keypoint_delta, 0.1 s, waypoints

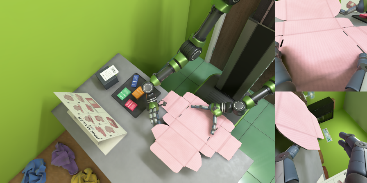R -25 1196 354, 13 -10 -99, -27 -96 7, 95, tips 0 -57 146, 12 55 147, -12 55 147. L 244 1294 399, -81 37 -46, -47 6 88, 126, tips 0 103 127, 12 -102 129, -12 -103 128. Base. Camera 1304, -10 90 43, 99 12 0

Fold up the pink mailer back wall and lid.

R495480506549486515573490520t500501499i500500500m500500500 L503511500500496504499503503t500500500i500500499m500501500 B500500500
